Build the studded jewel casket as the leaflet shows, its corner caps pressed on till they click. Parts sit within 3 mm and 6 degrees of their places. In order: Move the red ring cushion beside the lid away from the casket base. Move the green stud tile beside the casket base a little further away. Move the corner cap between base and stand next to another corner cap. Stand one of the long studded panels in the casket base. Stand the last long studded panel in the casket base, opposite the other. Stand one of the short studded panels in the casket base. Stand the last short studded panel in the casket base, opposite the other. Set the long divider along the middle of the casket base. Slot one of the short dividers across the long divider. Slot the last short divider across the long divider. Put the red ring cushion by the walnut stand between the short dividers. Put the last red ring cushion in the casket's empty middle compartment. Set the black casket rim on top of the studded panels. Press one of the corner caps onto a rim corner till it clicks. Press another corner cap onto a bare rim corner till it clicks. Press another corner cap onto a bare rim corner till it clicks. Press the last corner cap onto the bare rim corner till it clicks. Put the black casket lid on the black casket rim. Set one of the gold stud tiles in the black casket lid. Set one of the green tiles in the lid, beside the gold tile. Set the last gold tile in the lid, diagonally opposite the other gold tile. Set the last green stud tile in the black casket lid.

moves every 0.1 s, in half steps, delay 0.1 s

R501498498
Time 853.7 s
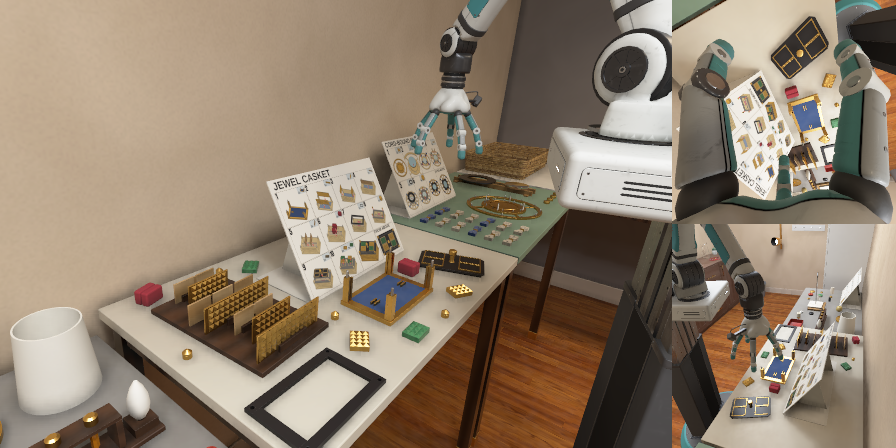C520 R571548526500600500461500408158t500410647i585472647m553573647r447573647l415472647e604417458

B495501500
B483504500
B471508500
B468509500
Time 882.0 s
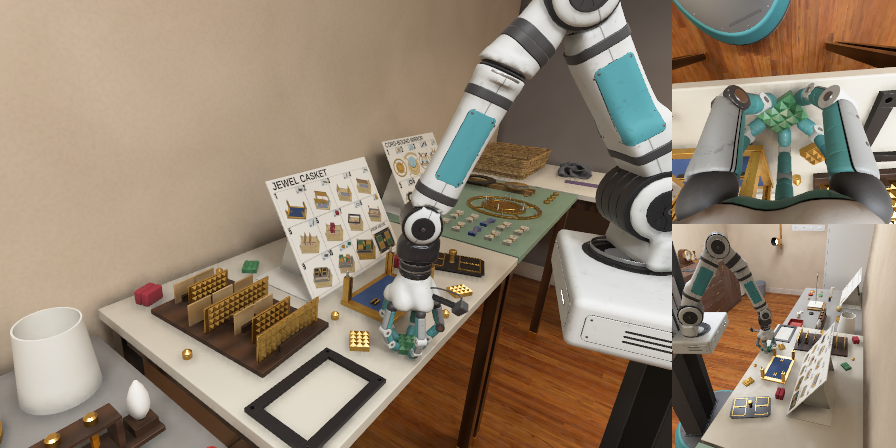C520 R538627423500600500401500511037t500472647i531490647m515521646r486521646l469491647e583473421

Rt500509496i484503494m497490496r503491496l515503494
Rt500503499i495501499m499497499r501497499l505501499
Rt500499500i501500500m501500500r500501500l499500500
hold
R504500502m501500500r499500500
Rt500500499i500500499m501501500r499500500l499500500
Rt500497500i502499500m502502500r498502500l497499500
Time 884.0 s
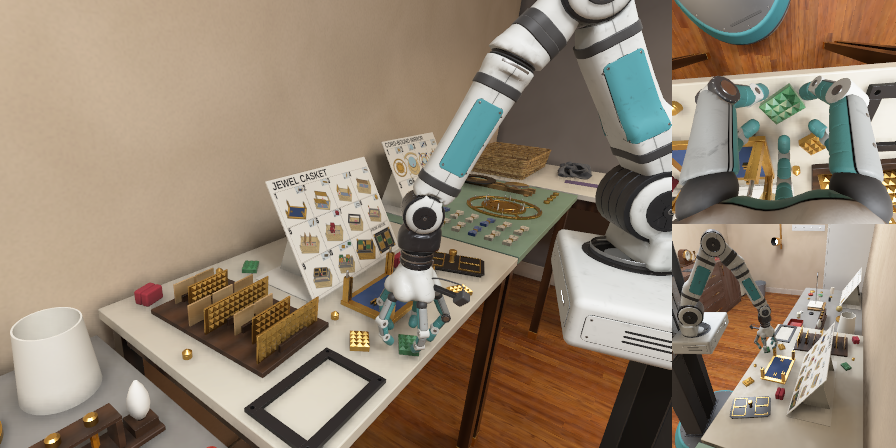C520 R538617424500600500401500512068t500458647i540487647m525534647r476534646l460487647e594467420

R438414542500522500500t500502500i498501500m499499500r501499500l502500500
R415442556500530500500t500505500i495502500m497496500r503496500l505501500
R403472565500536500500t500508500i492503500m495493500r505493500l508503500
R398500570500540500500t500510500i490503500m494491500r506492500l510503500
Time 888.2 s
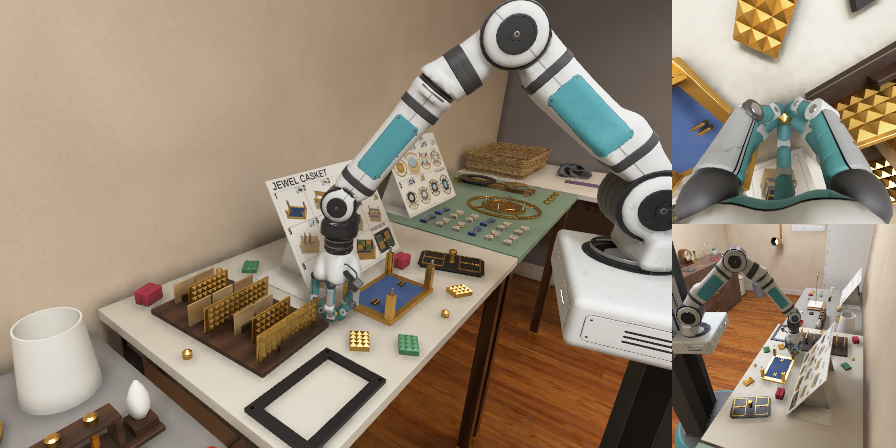C520 R503627447500600500416500554012t500487647i513496646m508512647r491512647l488496646e568487432

hold
hold
R502482501
R502462501
R506432501500502500500
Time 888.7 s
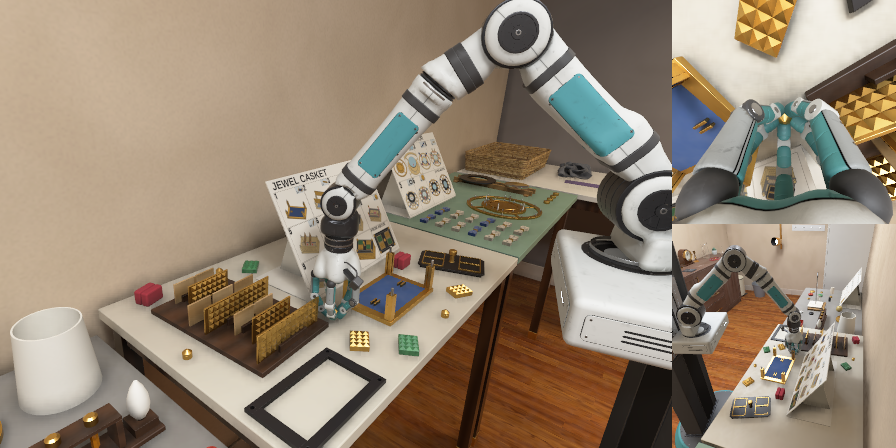C520 R503624447500600500416500554012t500487647i513496646m508512647r491512647l488496646e570485432

R516410504500510500500
R544406515500530500500
R578422524500552500500
R604452527500572500500
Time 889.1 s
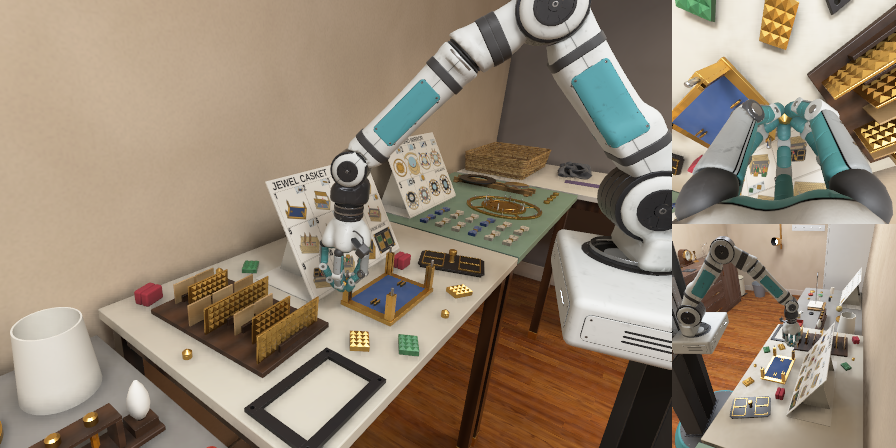C520 R514605450499600500434499576012t500487647i513496646m508512647r491512647l488496646e584474430

R618480521498584499500
R622494505499588497500
R621498484499588497500
R616502459501588498500i474508481m483474478l525510481
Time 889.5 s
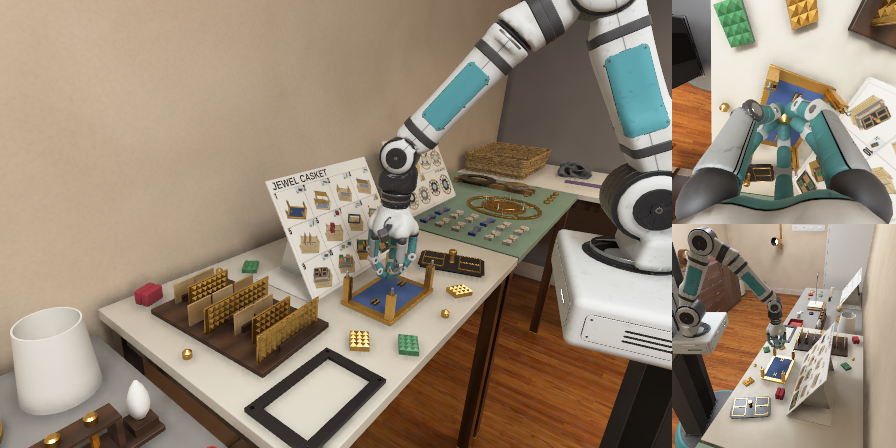C520 R537603451500600500486500599012t500487647i513496646m508512647r491512647l488496646e601465428

R608512445500584500500
R584540450500566500500
R560568465498546499500
R533584482499526497500
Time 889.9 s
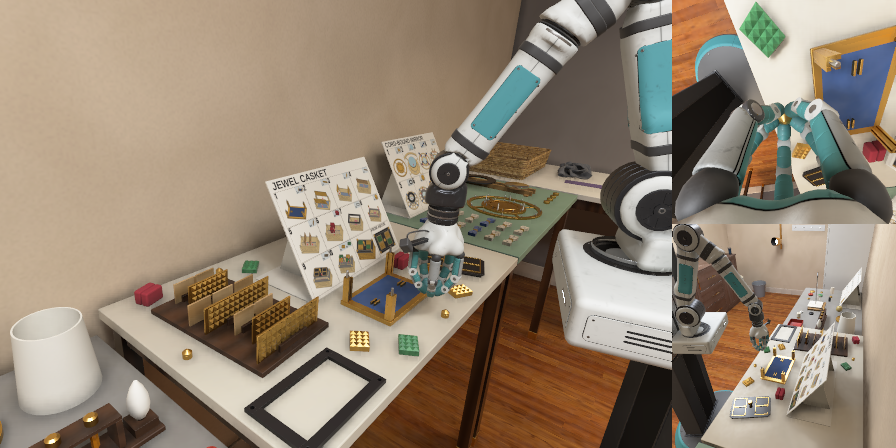C520 R555612441499600500534500594012t500487647i513496646m509512647r492512647l488496646e607463425

R513586493
R503568499500502500500
R502544501
R502518501
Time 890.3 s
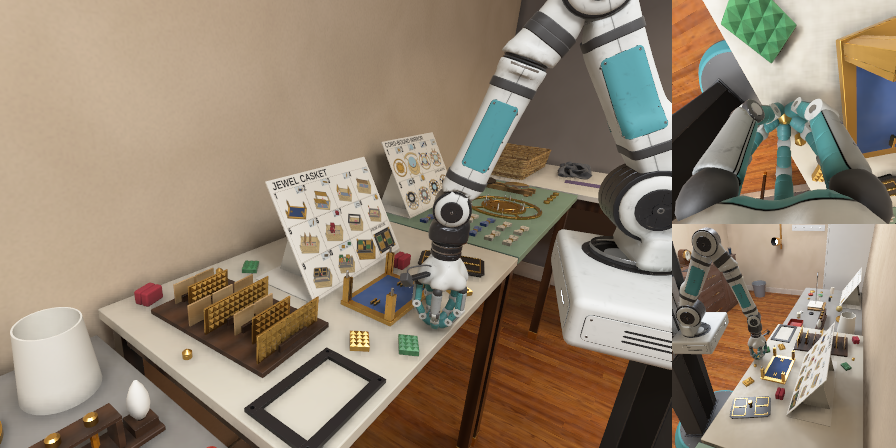C520 R556627440501600500539500592012t500487647i513496646m509512647r492512647l488496646e592469429

R502504501
hold
hold
Rt500511494i486504492m491486491r510487491l513506492
Rt500501500i499500500m500499500r500499500l501500500
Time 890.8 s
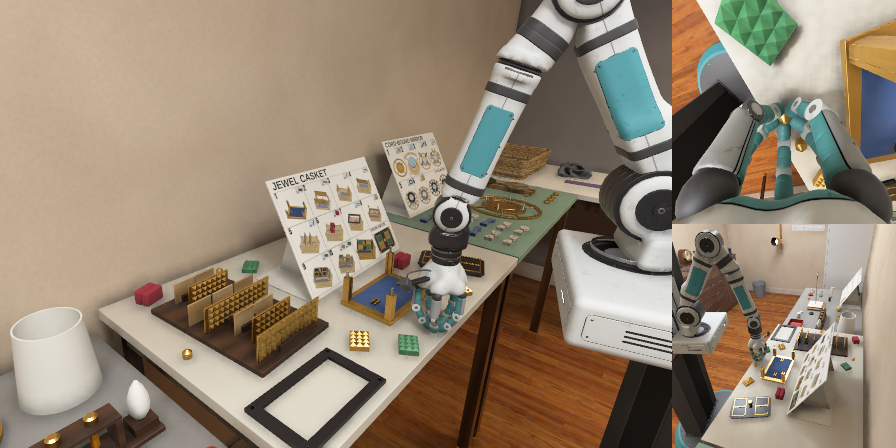C520 R556627440500600500539500592012t500487647i513496646m509512647r492512647l488496646e591469429

Rt500499500i501500500m500501500r500501500l499500500
hold
Rt500500499i500500499m500500499r500500499l500500499
Rt500499499i500500499m500500499r500500499l500500499
Rt500495499i504499499m503503499r497503499l496499499
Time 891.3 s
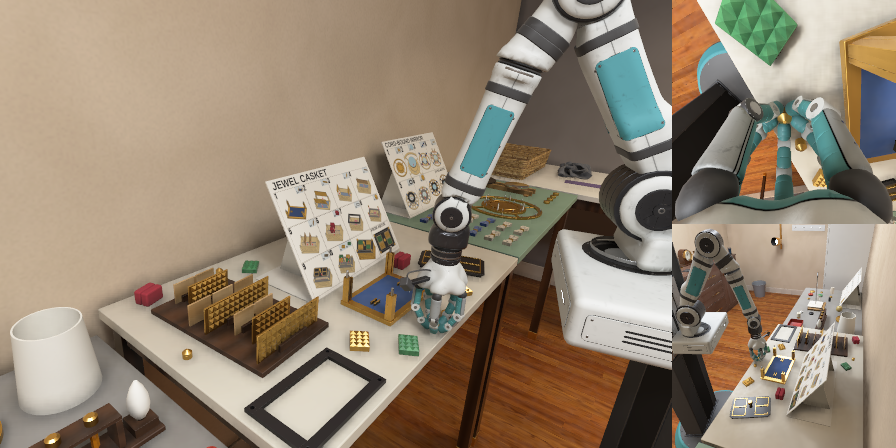C520 R556627440500600500539500592017t500485647i516496647m510514647r490514647l485495646e591469429

Rt500491499i508497499m505506499r495506499l492498499
Rt500493500i507497500m504505499r496505500l492498500
Rt500497500i503498501m501502500r499502500l496499501
hold
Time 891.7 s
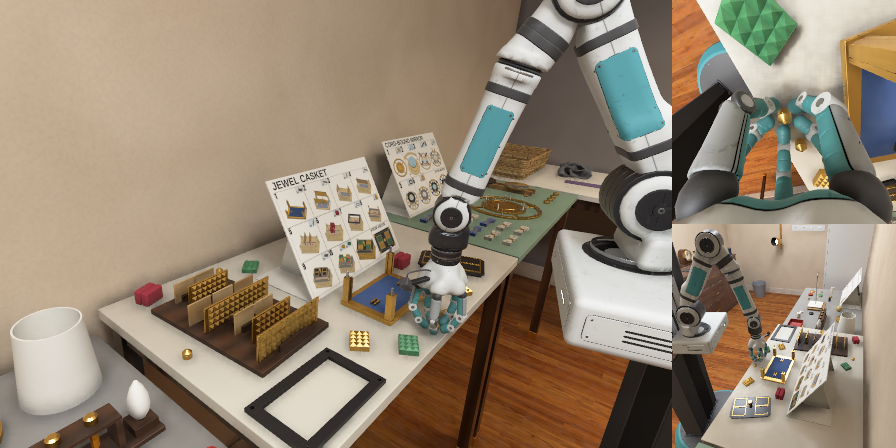C520 R556627440500600500539500592029t500477647i522493647m513518647r487518646l478493646e591469429

Rt500501500l501500501
hold
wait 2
R502486501i499500500
R500468500
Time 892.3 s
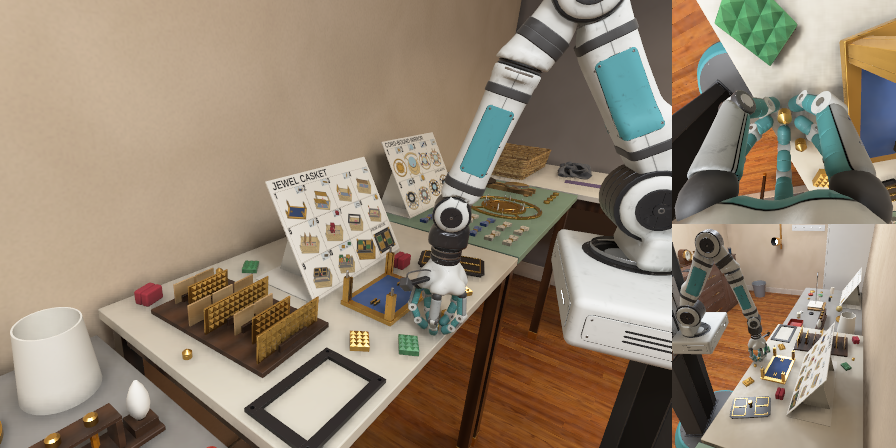C520 R556626440500600500539500592028t500478647i521493647m513518647r487518646l479493647e592469429

R493442496
R478422490
R455426482
R438448475
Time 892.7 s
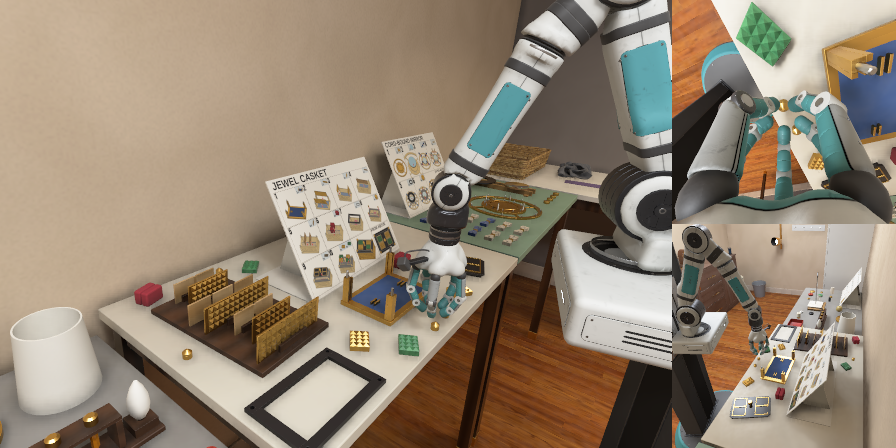C520 R549611437500600500539500592028t500478647i521493647m513518647r487518646l479493647e604464424

R450480479
R472504489
R490510497
hold
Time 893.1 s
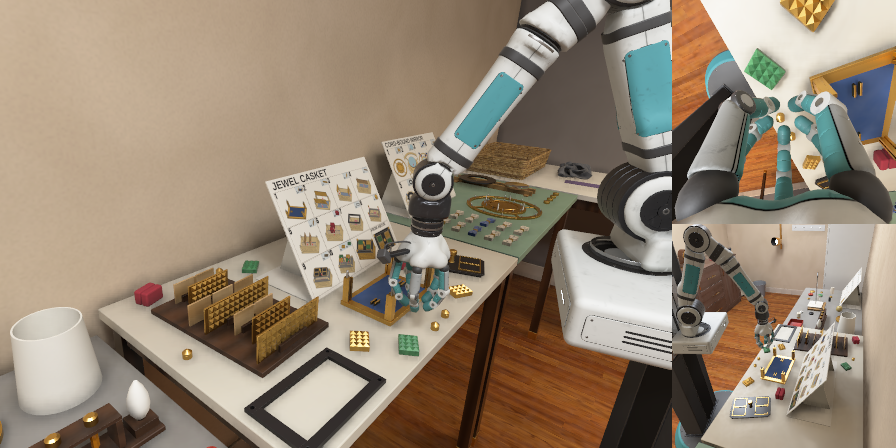C520 R543611434500600500539500592028t500478647i521493647m513518647r487518646l479493647e601465423

hold
hold
Rt500497501i505499502m502502501r498503501l495499502
Rt500480506i525492506m512515506r488516506l475492506
Rt500461506i560481501m526535506r476533506l440481501
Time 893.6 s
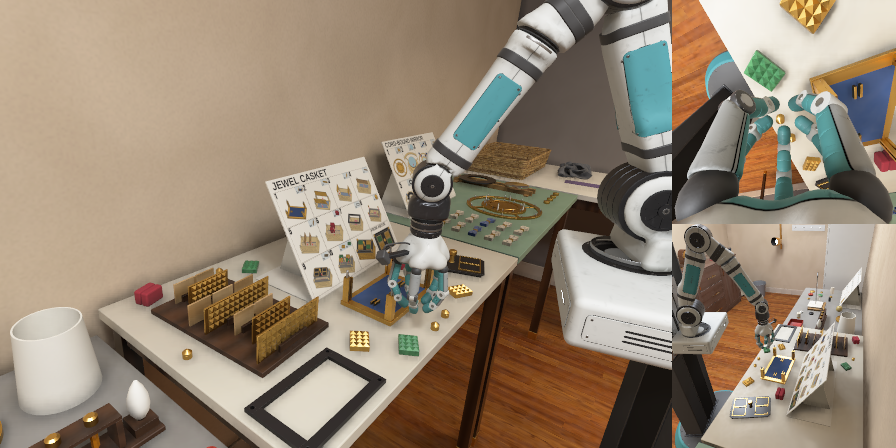C520 R543611434500600500539500592052t500465651i536488652m520527651r480527650l464488652e601465423

Rt500449501i575476488m532544501r470541503l425476487
Rt500456495i565479476m526537495r472538495l435479476
Rt500471494m517524493r481525493
Rt500484495
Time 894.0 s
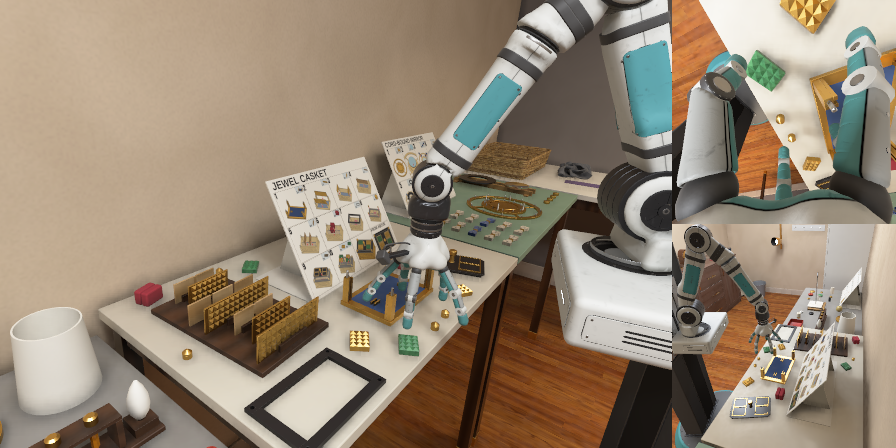C520 R543611434500600500539500592151t500416649i606466635m549567649r451567649l394466635e601465423

Ri506498495l493498495
Ri503499498l498499498
R502494501t500501500l499499499
R499480502r500501500
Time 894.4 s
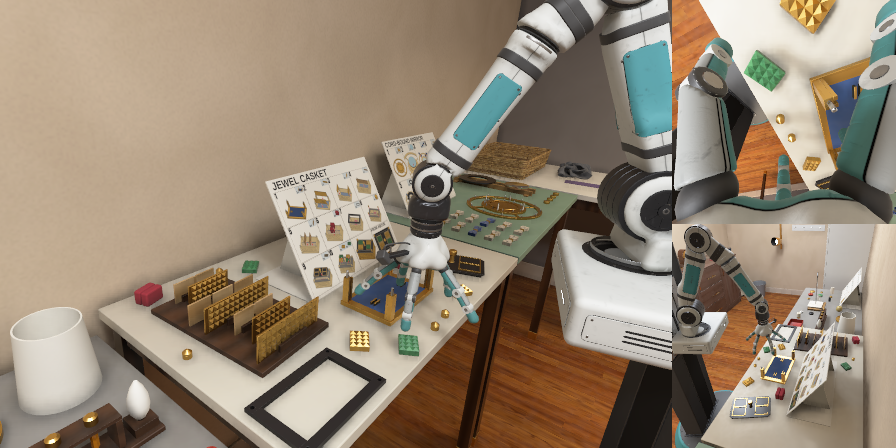C520 R543611434500600500539500592158t500409646i613463629m552572647r447572647l388464630e601465423

R491468500500494500500t500505501m499498500r502498500
R475462495500482500500t500507500m497495500r504495500
R455462491500470500500t500509500m495493500r505493500
R442474489500462500500t500510500m494492500r506492500
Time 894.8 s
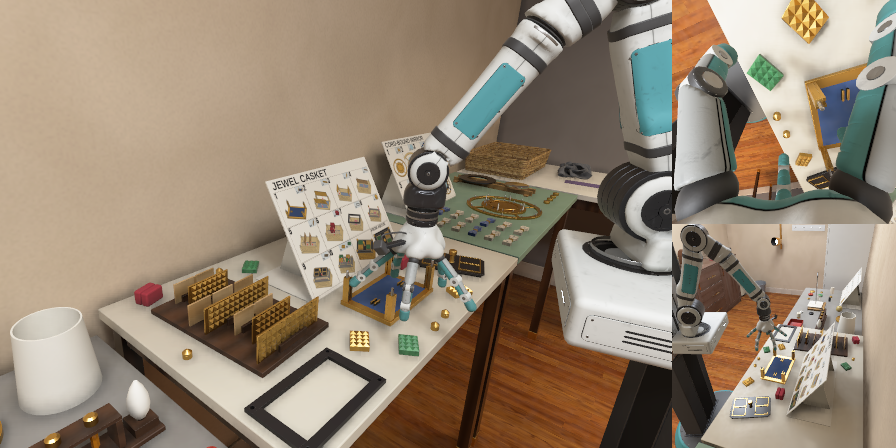C520 R538604433500600500527500596150t500417647i613463629m549567647r451567647l387463629e603464422

R437488486500460500500t500509500m494492500r506492500
R434492487499458502500t500507500m494492500r506492500
R434492487499458502500t500505500m494491500r506492500
R434492487500458500500t500505500m494491500r507491500
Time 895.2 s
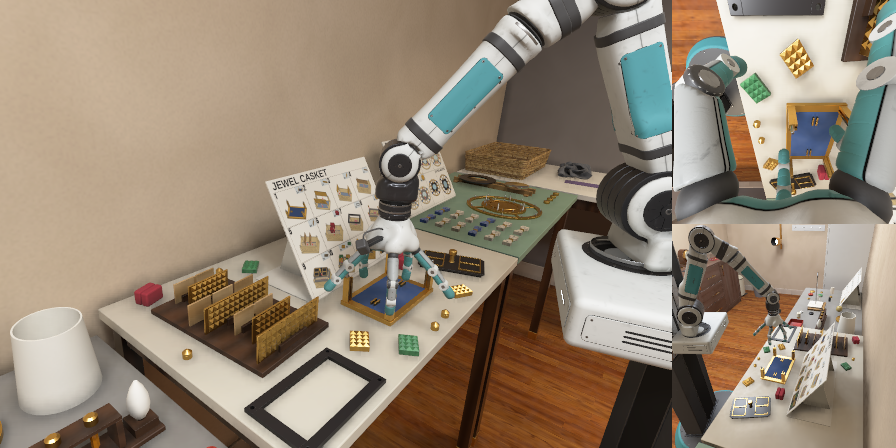C520 R522601430500600500493500600124t500428647i613463629m541555647r459556647l387463629e595467422

R435492485500458500500t500506500m493491500r507491500
R434490487499458502500t500507500m493491500r506491500
R436490488499458502500t500508500m493491500r506491500
R437490486500458500500t500508500m493491500r506491500
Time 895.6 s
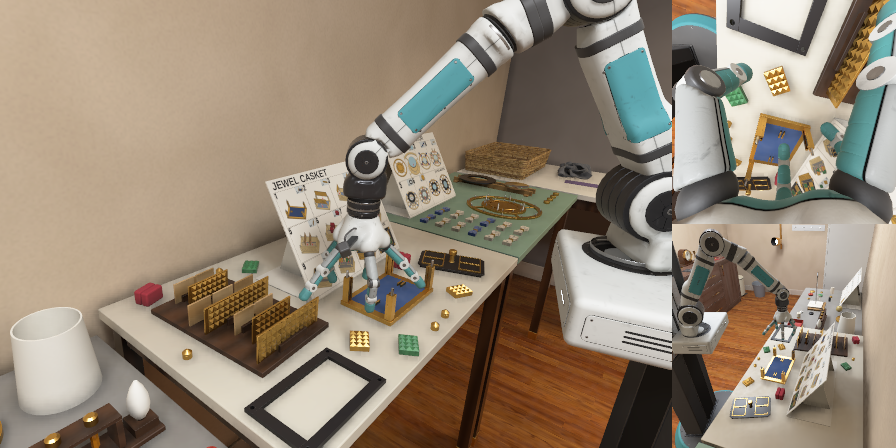C520 R507600426500600500462500592100t500437647i613463629m532545647r467545647l387463629e587471421

R437492486500458500500t500508500m493491500r507491500
R436492488499458502500t500508500m493491500r507491500
R434492487499458502500t500508500m493491500r507490500
R434492487499458502500t500509500m493490500r507490500
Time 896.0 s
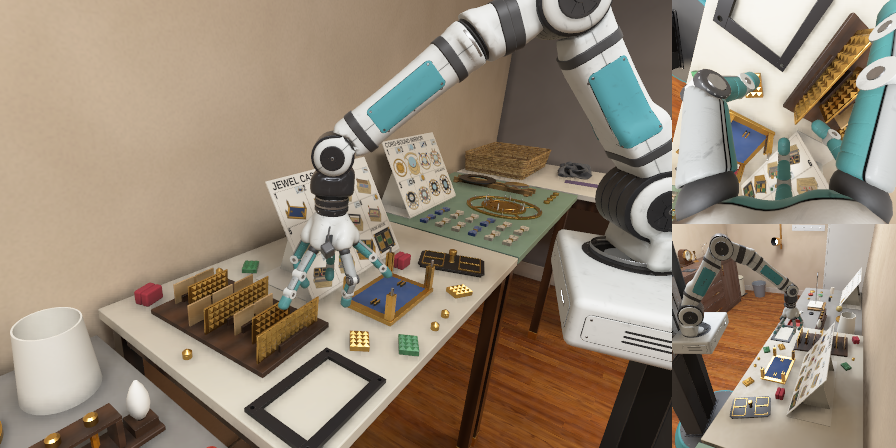C520 R493598423500600500435500576075t500447647i613463629m524534647r475534647l387463629e578477420

R439496487499460502500t500510500m493490500r507490500
R447510489500464500500t500511500m493490500r507491500
R457524490500472500500t500511499m493491499r507491499
R475530495499484502500t500511499m493491499r507491499
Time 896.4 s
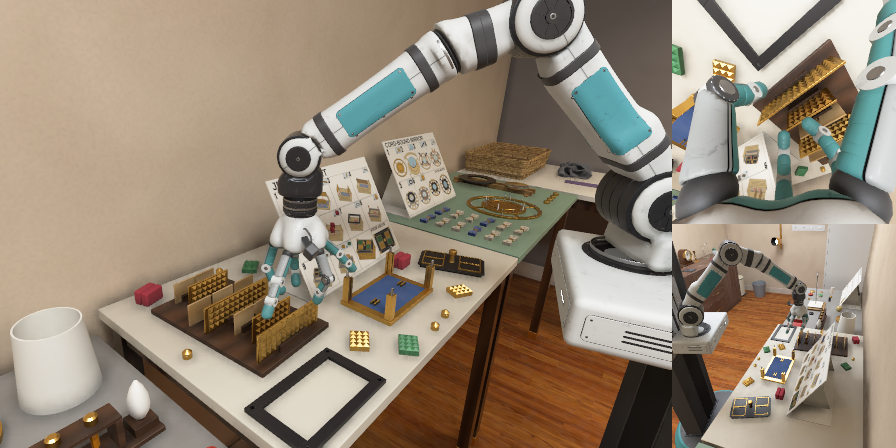C520 R482601421501600500419501559050t500459647i613463629m517524647r483524647l387463629e569484419

R492526498t500511500m497495500
R502512501t500511500m497496500r503496500
Rt500511500m498496500r503496500
Rt500511500
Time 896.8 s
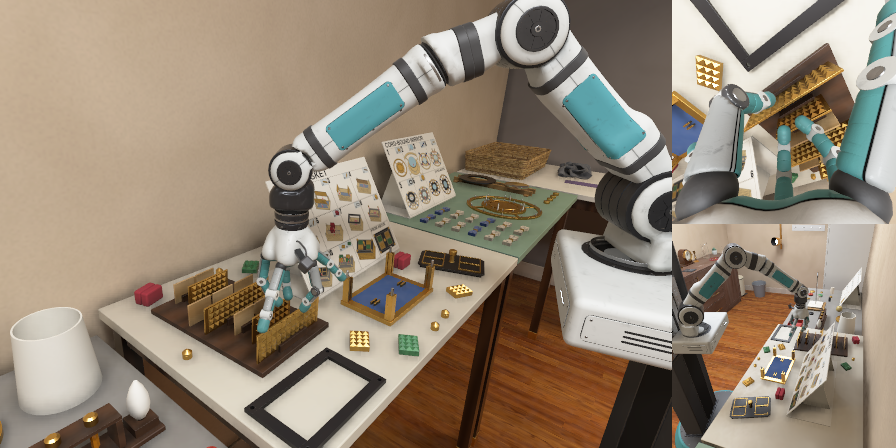C520 R481605421500600500418500557031t500473647i613463629m513518647r487517647l387463629e567486419

R502498501t500503498i499500501m497496498r502496498l501501501
Rt500501500i501500500m499499500r501499500l500501500
Rt500502500
Rt500502500i499500500m499499500r501499500l500500501
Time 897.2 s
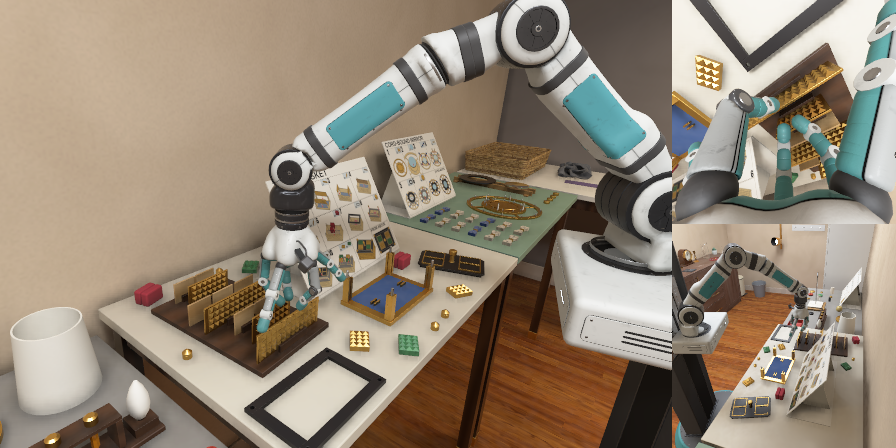C520 R481605421500600500418500557023t500479646i613464629m511515647r489515646l388464629e567486419

Rt500509496i497501503m494492496r505493496l502500502
Rt500502500i501500499m500500501r500500501l500499500
Rt500502499i502499498m499498499r501498499l501500501
Rt500506497i499500500m497496497r503495497l505502505
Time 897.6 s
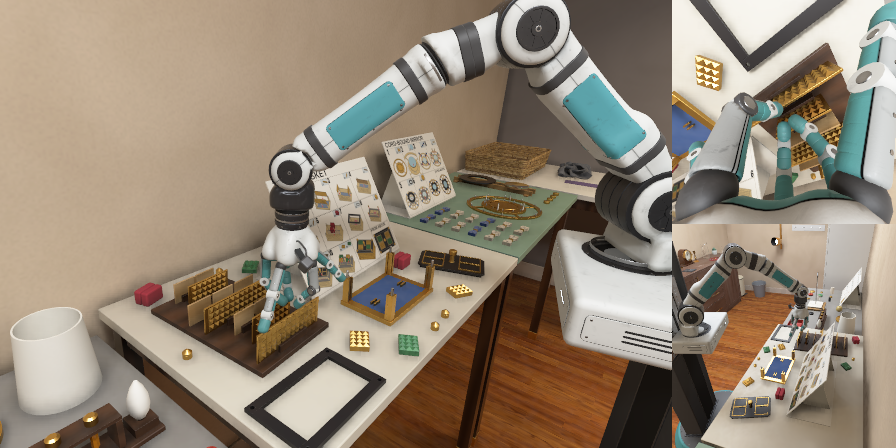C520 R481605421500600500418500557015t500484644i610464632m509512645r491512645l388463630e567486419

Rt500498502i503499497m502503501r498502501l499500499
Rm503504502
Ri503499498
Ri504499496l496499496
